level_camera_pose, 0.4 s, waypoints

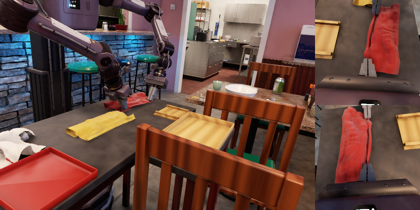R -122 356 969, 26 87 43, 86 0 -52, 2. L -9 361 1130, -28 84 -47, -86 0 51, 2. Base. Camera 379, 3 33 94, 100 -8 0
R469589492526587543586500448002 L498590532472584453414500551002 B500500500

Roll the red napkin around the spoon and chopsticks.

R468584493526587543586500448003 L497585533472584453414500551003
